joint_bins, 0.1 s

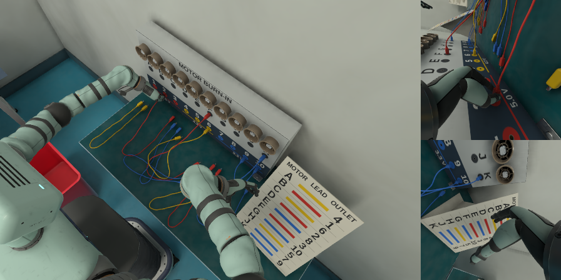R joints 126 73 -114 128 -151 111 -140, 459 -297 285, -10 -56 -82, 98 -18 0, 81, tips 13 -10 103, 18 89 104, 3 90 105. L joints 49 42 -23 59 107 -68 -86, 657 284 67, 57 1 -82, -1 100 0, 1, tips 15 -29 104, 13 -48 105, 5 -38 53. Torso joints 227. Base. Camera 230 -334 1075, 36 27 -89, 66 -75 4

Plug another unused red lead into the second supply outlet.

128 128 128 128 128 128 128 255 128 128 128 128 128 128 128 128 128 130 127 128 123 129 127 125 0 128 128 128 128 128 128 128 128 128 128 128 128 128
